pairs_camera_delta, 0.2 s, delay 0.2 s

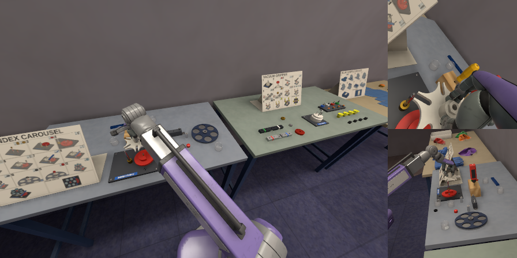R -302 45 662, 0 74 67, -65 -51 56, 25, tips 15 26 122, 24 65 123, 7 67 122, -8 28 64, -17 31 56. Base. Camera 644, 0 -74 -67

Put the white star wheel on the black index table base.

position x=-56 y=+38 z=-23 rotation rx=-0.3 ry=-0.3 rz=+0.1 grip=-15 thumb thumb_x=+1 thumb_y=+12 thumb_z=-4 index index_x=-1 index_y=-7 index_z=-2 middle middle_x=+0 middle_y=-5 middle_z=-1 ring ring_x=+0 ring_y=+0 ring_z=-1 little little_x=+0 little_y=+0 little_z=+1 | base forward=+0 left=+0 turn_left=+0.0
